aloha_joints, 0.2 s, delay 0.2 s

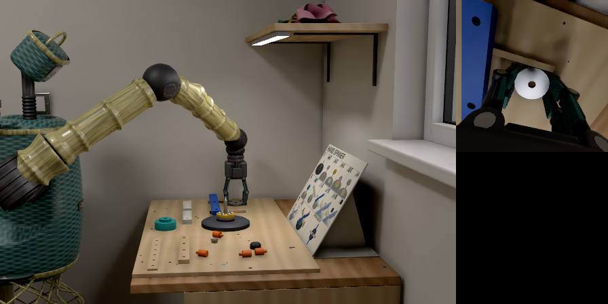R joints 128 -18 46 76 -31 -59 145, 701 323 31, 0 0 -100, 100 9 0, 53. Torso joints 456. Camera 696 -1840 519, -1 99 -14, 100 1 -1
[2.228, -0.308, 0.811, 1.318, -0.549, -1.033, 2.535, 0.48, 0.456]

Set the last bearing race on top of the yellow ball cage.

[2.256, -0.291, 0.818, 1.332, -0.537, -1.047, 2.526, 0.44, 0.456]
